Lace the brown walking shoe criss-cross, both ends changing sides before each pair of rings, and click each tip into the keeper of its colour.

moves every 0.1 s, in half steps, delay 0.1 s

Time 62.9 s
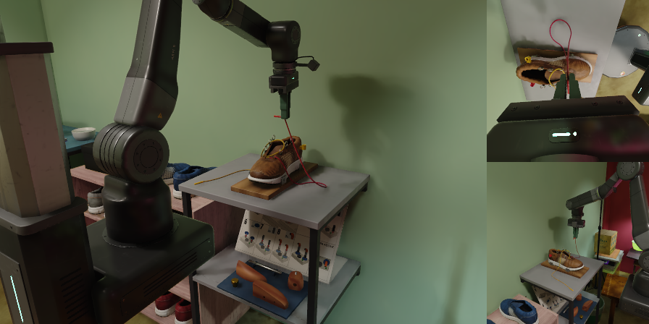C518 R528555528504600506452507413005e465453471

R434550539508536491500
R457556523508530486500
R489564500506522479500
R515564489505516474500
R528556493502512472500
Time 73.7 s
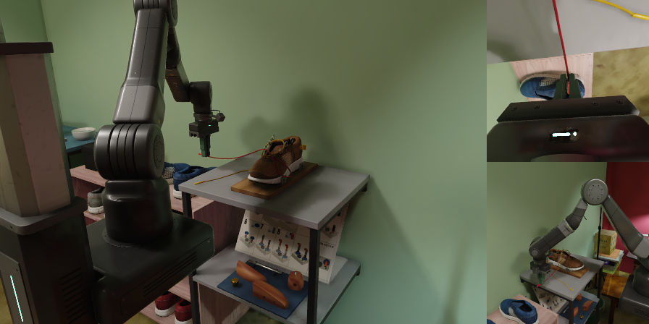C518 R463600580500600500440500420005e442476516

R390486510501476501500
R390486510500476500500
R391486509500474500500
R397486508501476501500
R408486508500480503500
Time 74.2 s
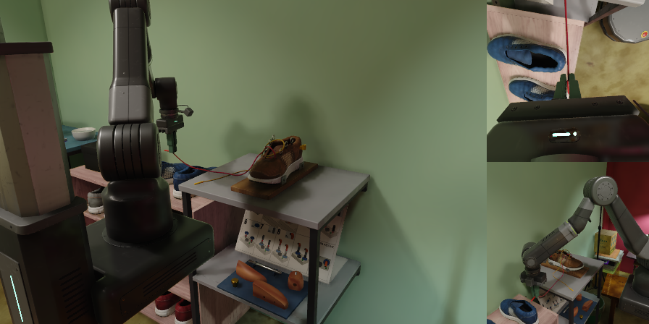C518 R429596584501600500464500407005e426476515

R432490506499484501500
R456494503500488500500
R479496499
hold
R501496499
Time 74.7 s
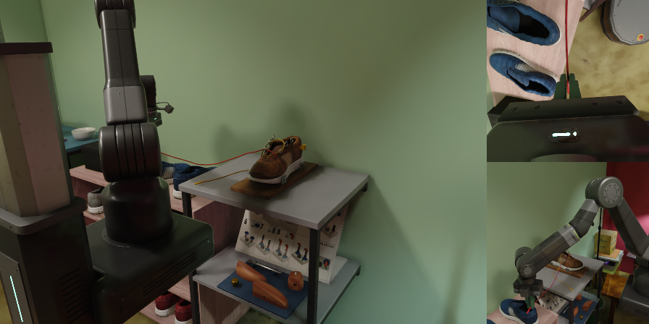C518 R413594586500600500477500403005e418477514

hold
hold
hold
hold
R521490492500486500500
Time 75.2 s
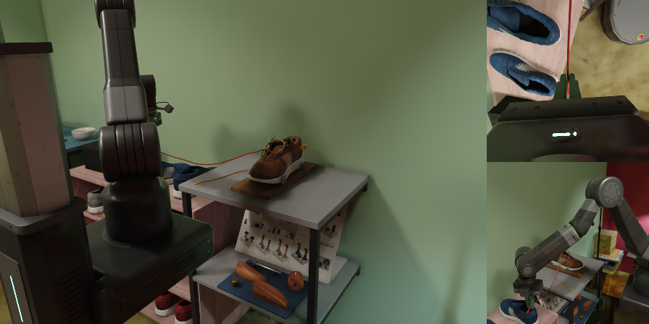C518 R413594586500600500477500403005e418477514

R543480486499472501500
R568470479499458501500
R585464472497446500500
R595460471497440500500
R595460471499438499500
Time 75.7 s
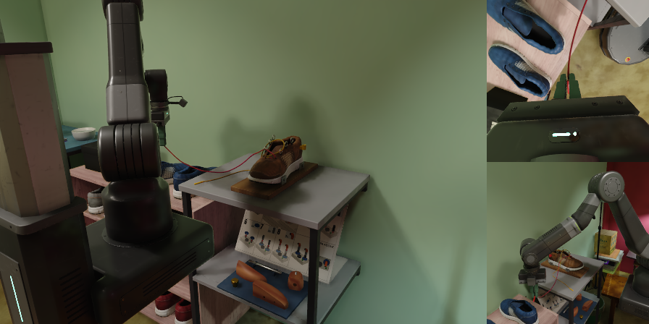C518 R427588582500600499507499400005e425472510

R595460471497438497500
R597460472497438497500
R597460472497438497500
R597460472497438497500
R598460471497438497500
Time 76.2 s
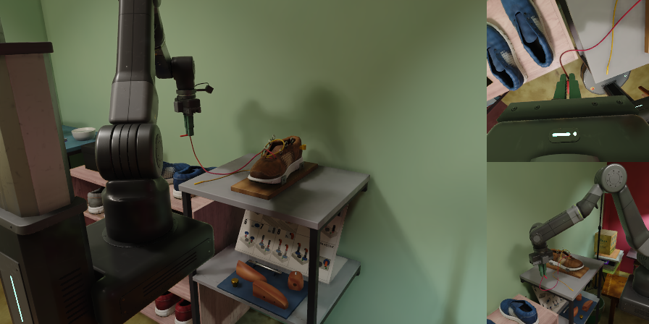C518 R453577575502600497562497421005e438464502

R598460471499438499500
R596462469500434497500
R596468469500428497500
R595480465501418496500
R590492461503410497500
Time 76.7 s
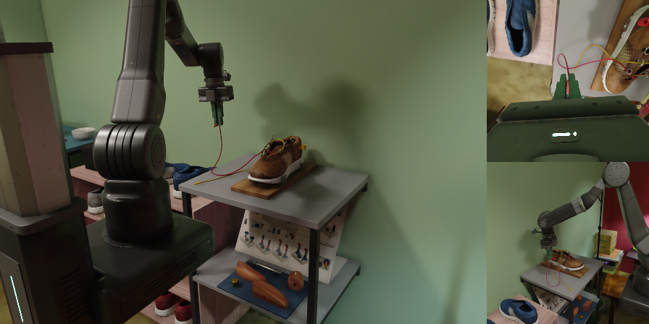C518 R480567567505600499596494472005e449460495

R580504460503406497500
R572514460503406497500
R565520462504406498500
R561524461506406500500
R559524462507412501500
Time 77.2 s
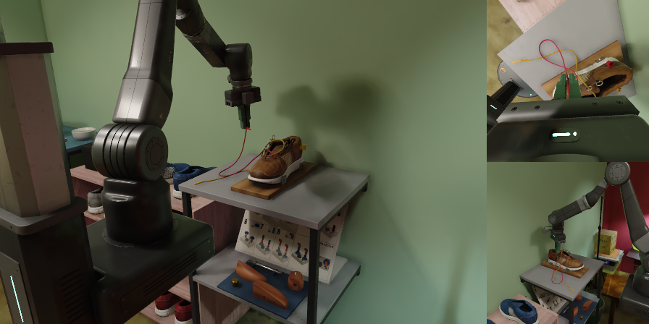C518 R502569557505600507583492556005e458458489

R558522464509424505500
R555518469510448509500
R553512475512472511500
R543508483510490512500
R532504489509498511500
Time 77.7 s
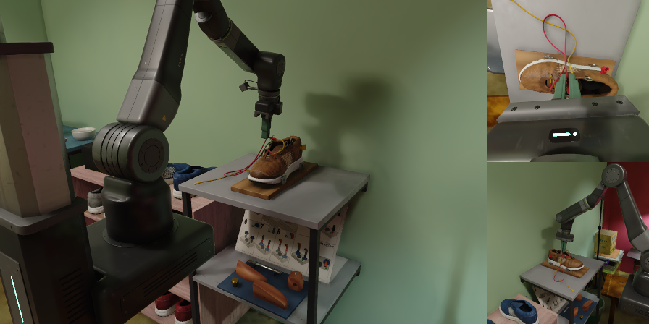C518 R518575548492598516539488591005e470460487

R517502494
hold
hold
hold
R500498500
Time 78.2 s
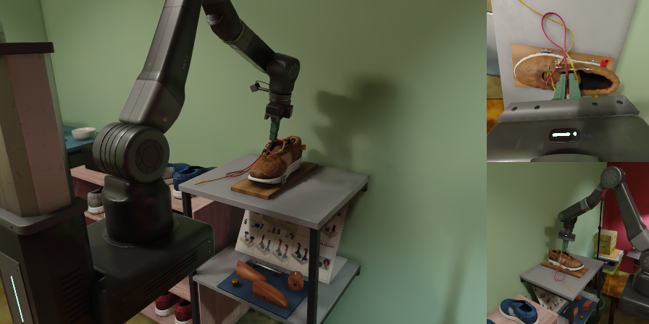C518 R523576547487597520539486591005e475462487

hold
hold
hold
hold
R503506500500506500500
R510512501500512497500
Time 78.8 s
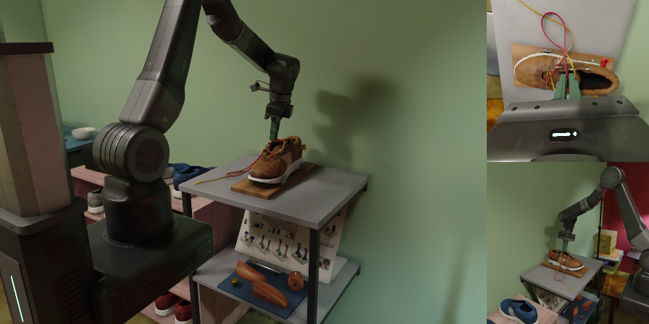C518 R523576547488597520539486591005e475462487

R521514495495520490500
R528514488491526481500
R528512485488526478500
R526508486488522481500
R517506491492512488500
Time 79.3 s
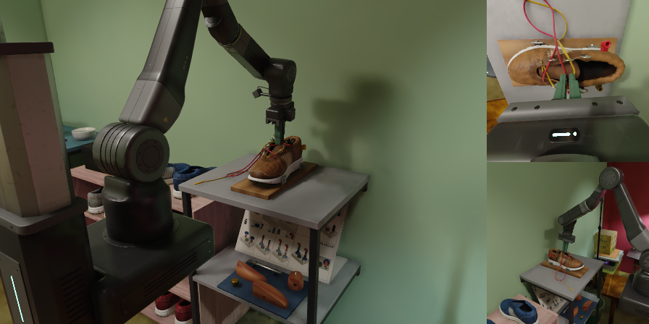C518 R529580545502599515554486583005e474463489

R504502496498504496512
hold
R500498497500500500500
hold
R501496499
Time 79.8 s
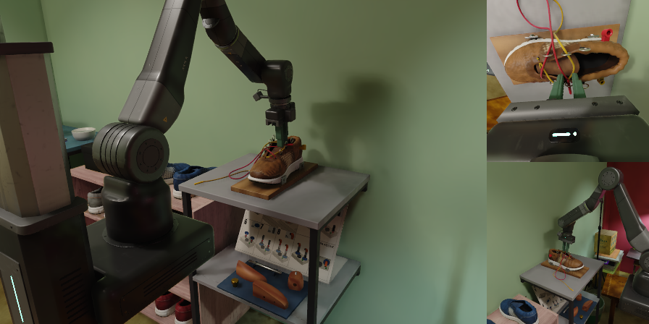C518 R530581544508599511558486580017e474463490

R499482499504500504500
R499466499509500511500
R508472488511498515500
R520488481511498515500
R525502482511500515500
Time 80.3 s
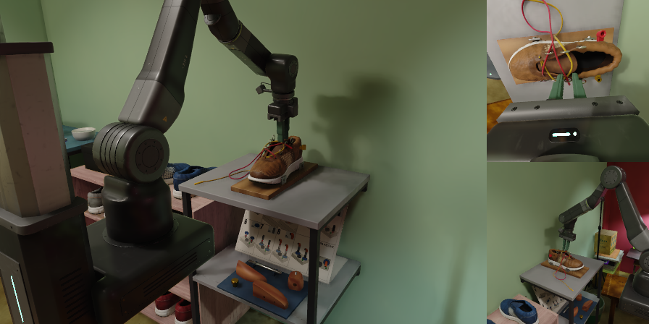C518 R531576543501599516558486580017e475461486

R521508484509500511500
R512506490506500505500
hold
hold
hold
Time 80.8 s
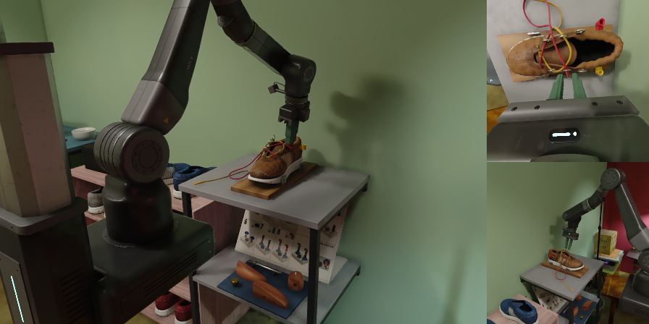C518 R536577540493597523560486579017e480463484

hold
hold
hold
R496500499
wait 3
R500508500
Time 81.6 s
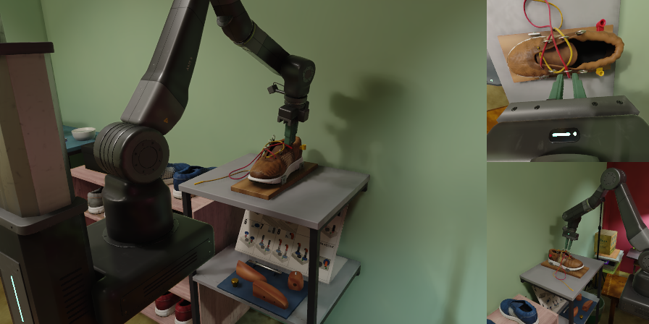C518 R535578540493597523560486579017e480463484

R500518500
R500522500
R499516501500500500500
R499508501
hold
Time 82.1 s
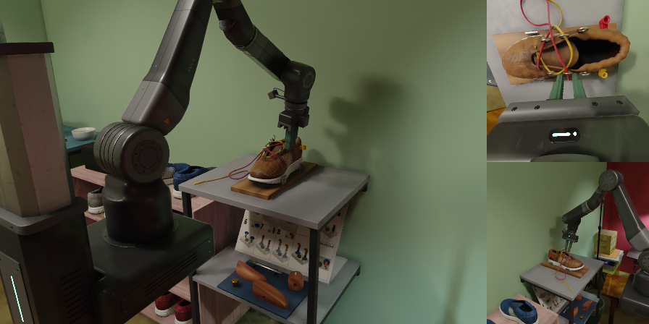C518 R536582541493597522560486579017e482465486

hold
R499498499500500500483
hold
hold
hold
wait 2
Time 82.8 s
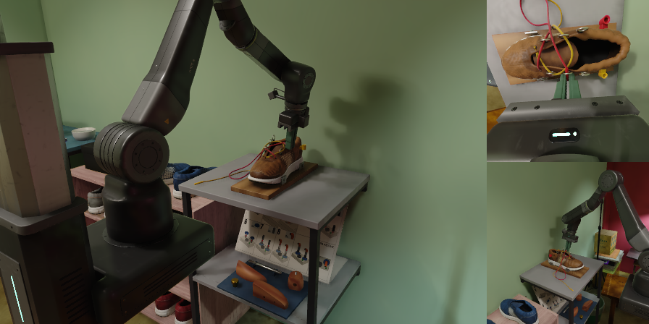C518 R536582541493597522560486579005e482465487

R501500496
R516502485497500500500
R533504473496500499500
R545508463494500497500
R552512458493500496500
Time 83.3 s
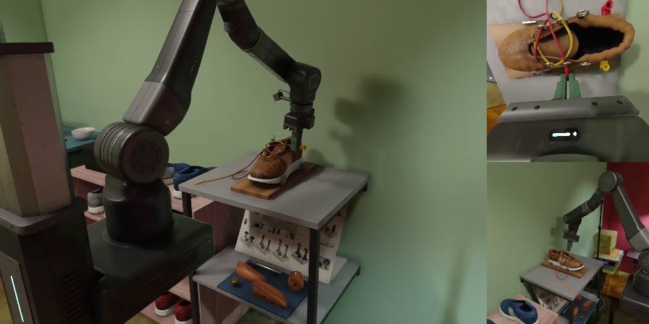C518 R541583537493598520559488579005e484466486

R562520448491502495500
R570530439488504495500
R574534435488504495500
R575536433490504493500
R574534435490504493500
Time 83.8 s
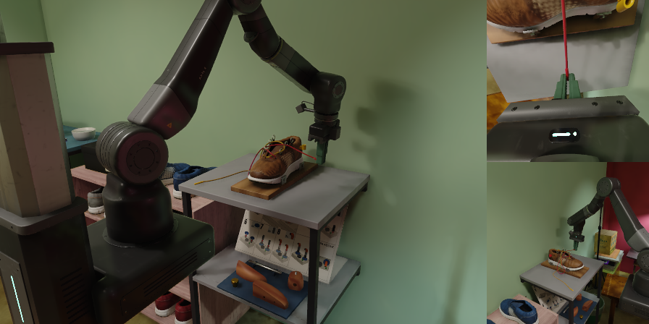C518 R557590523496599512561493579005e495472485

R570532439490504493500
R555530452491504495500
R535528467493504496500
R504528493494502497500
R476532514496500499500
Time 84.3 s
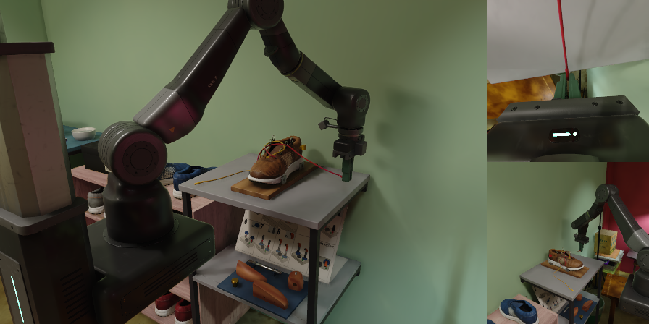C518 R575600509501600503564497577005e507480483

R460536529496500502500
R455534534
R460526529499500501500
R470518521499500501511
R484510512
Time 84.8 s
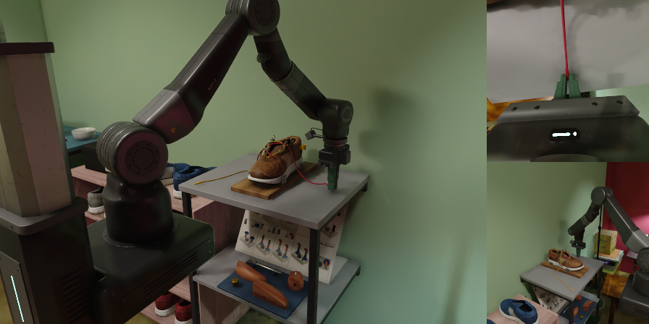C518 R565608516500600500564500577005e506483490

hold
hold
R497498500500500500504
R486492509
R475486518
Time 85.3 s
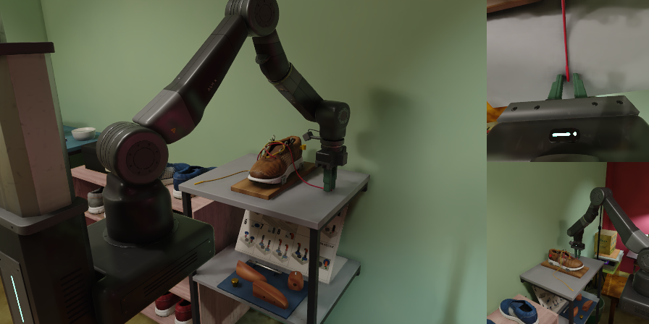C518 R564609518500600500564500577020e505484492

R473484521
R477486517
R488492508
hold
hold
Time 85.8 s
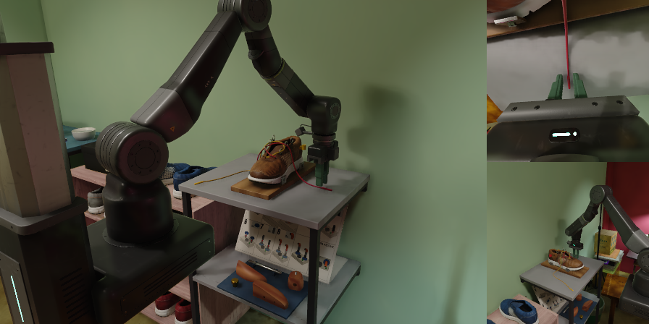C518 R559607522500600500564500577020e501481493

R497498500
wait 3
R497514500
R496526502500498500481
R496520502
hold
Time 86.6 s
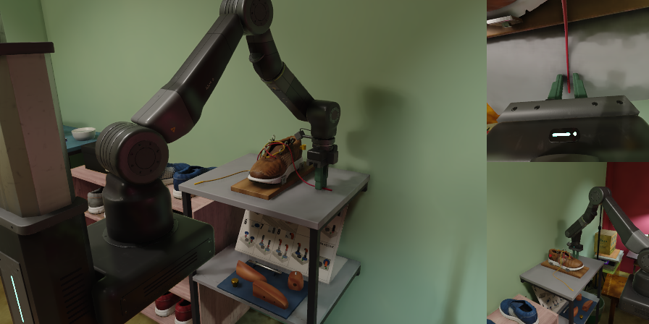C518 R558610522500600500563500577020e502483494

hold
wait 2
R499496499
R503478500499500499500
R510452504498498496500
R517426508497496494500
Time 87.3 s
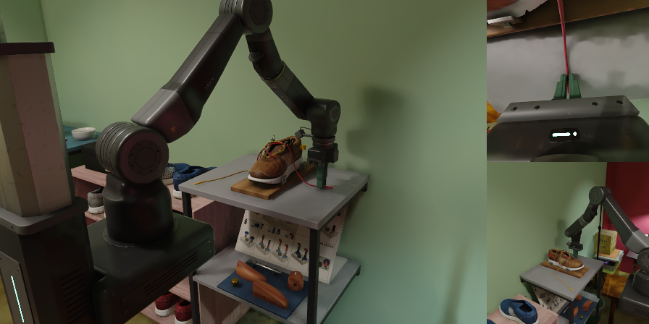C518 R559607522500600499563500578005e502482494

R523406510495496493500
R529398510495494493500
R534398507494494495500
R545404501494494495500
R556408495495494493500
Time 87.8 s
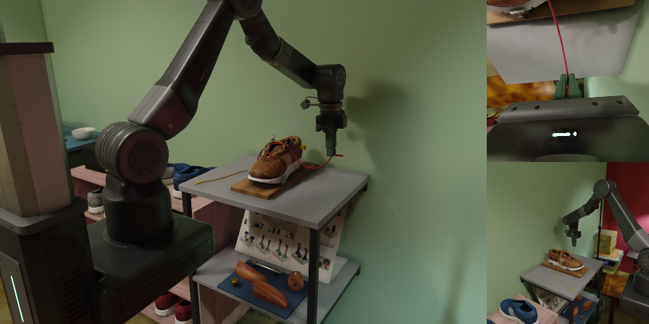C518 R567582525506600495559500581005e495474489

R569418487495494493500
R577428481494494492500
R584442474494494492500
R591450469497494492500
R595458465497494492500
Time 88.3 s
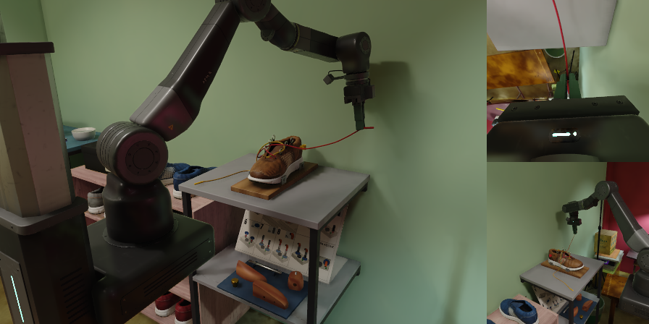C518 R588562520513599491554501584005e500476486

R593462466497494492500
R586464468495494493500
R575468471495496493500
R556476478497498494500
R535484486498498496500
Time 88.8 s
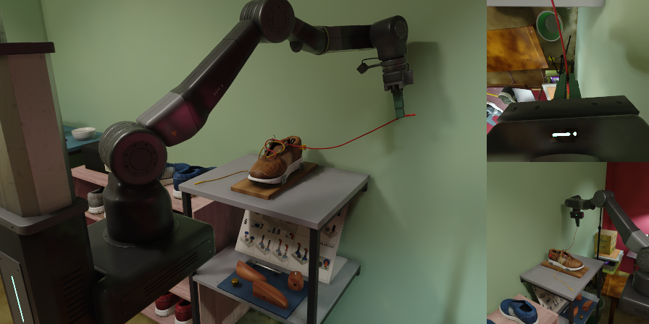C518 R612553511519597488550500587005e514488485

R515490492
hold
R497498500
hold
hold
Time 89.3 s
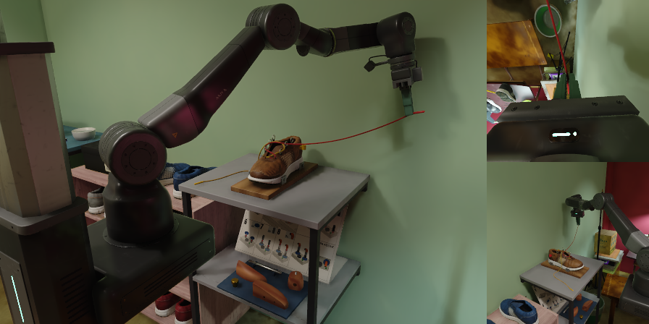C518 R616551510521597488549500587005e517492485

hold
hold
hold
R472502501501524501500
R443506502504554504500
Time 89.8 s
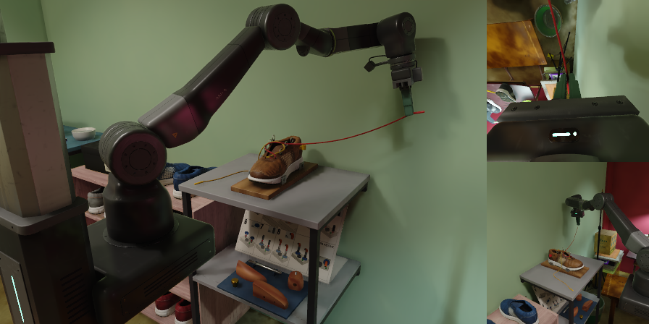C518 R615551510520597488551500586005e517492485

R421508503506576505500
R408512502507590507500
R403514505509596505500
R403514508510598504500
R405512508511598502500
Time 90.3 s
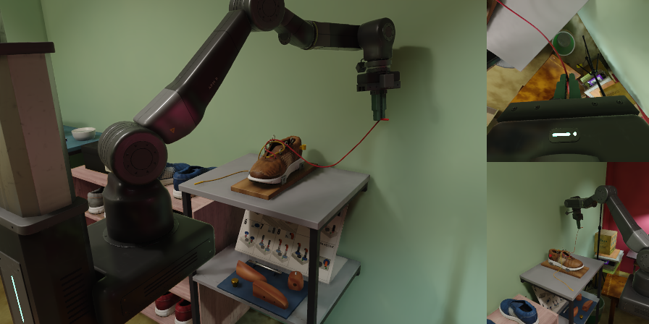C518 R595555511506599485594499533005e508481484

R405512508511598500500
R407512509510598498500
R410514512510598495500
R416516518508598494500
R422516523507598495500
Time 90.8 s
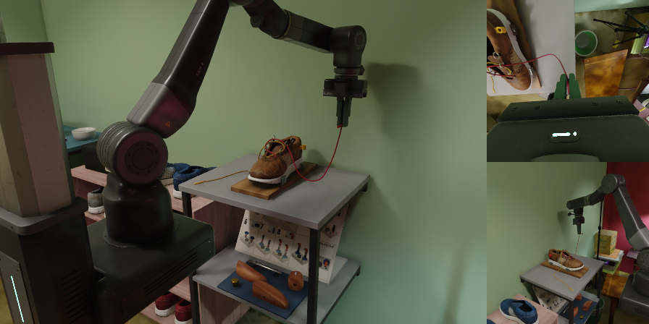C518 R568560515498600496577499436005e493468480

R429518533505598494500
R436522539503598494500
R441522546500598494500
R447524552500598494500
R453526557500598494500
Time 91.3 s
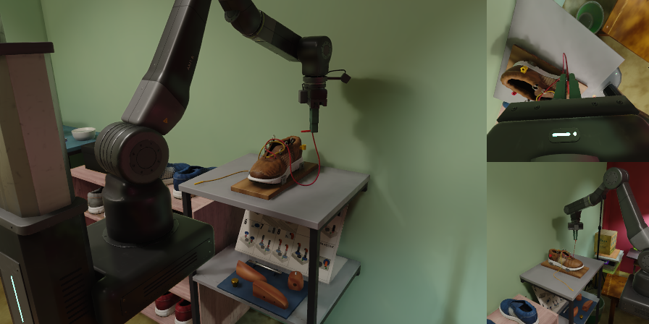C518 R550566525502600499495499400005e482462481

R454526558500596494500
R456524557497584494500
R457520556495568493500
R458516554493542490500
R459512547490518488500
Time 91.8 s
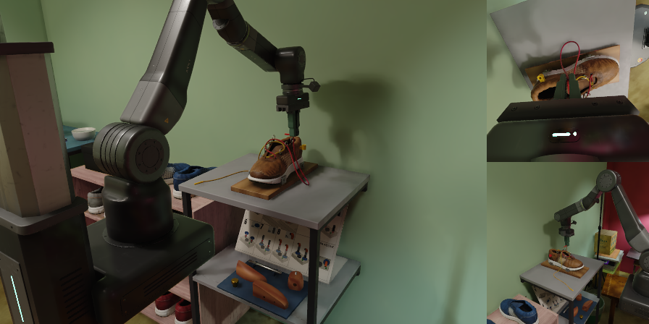C518 R538573542506600493427500431005e477465491

R466506537490506491500
R476504526491502492500
R488502513
hold
hold
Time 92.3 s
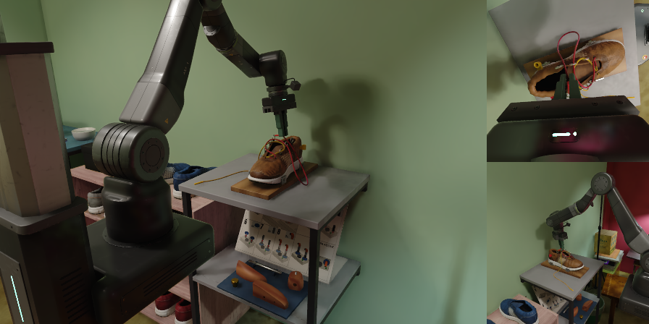C518 R531574549512598485424500435005e473468499

hold
hold
hold
hold
hold
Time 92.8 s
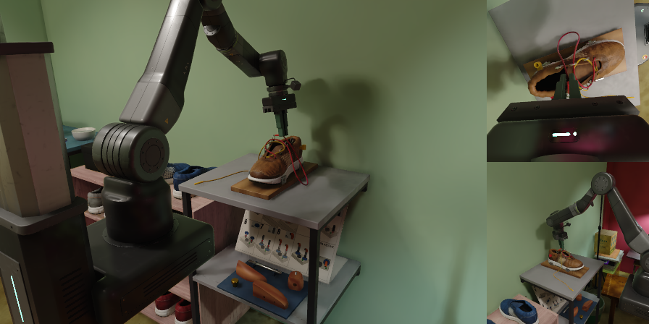C518 R532574549512598486424500435005e473468499

hold
R497506503500494500500
R496514507501488501500
R489516517509480508500
R480514525516474515500
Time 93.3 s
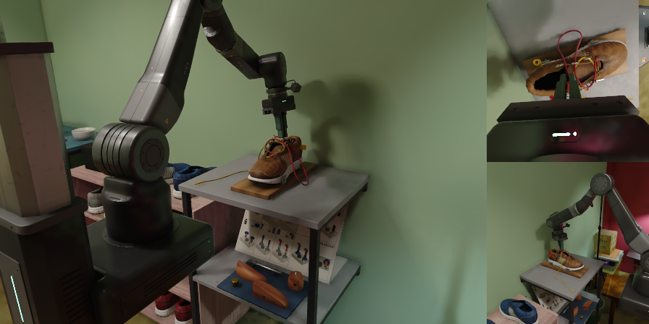C518 R531576551512599488428500430005e473469499

R477510525516474518500
R478508521513478518500
R486504512509488511500
R494502503504496504512
hold
